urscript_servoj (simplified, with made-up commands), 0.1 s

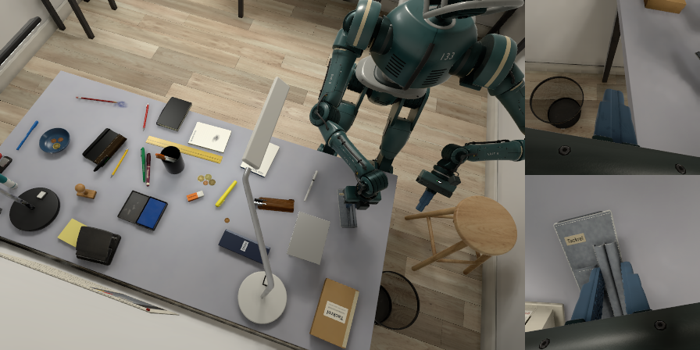R joints 58 3 -50 65 44 -105 26, 540 -39 65, -2 0 -100, -31 95 1, 21. L joints 51 58 -76 127 13 -62 -109, 484 181 98, 78 -15 -61, -19 -98 -1, 0. Torso joints 330. Base. Camera 1014 -276 1111, -41 -9 -91, -32 95 5
right: servoj([1.0129, 0.0585, -0.8694, 1.1346, 0.7746, -1.8352, 0.4477])
right: rq_move(206)
left: servoj([0.8823, 1.0107, -1.3279, 2.2237, 0.2268, -1.0856, -1.9021])
left: rq_move(255)
set_torso([0.330])
set_base([0.000, 0.000, 0.0000])

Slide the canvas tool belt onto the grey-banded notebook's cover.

right: servoj([1.0360, 0.0798, -0.9271, 1.1444, 0.8337, -1.8168, 0.0969])
right: rq_move(213)
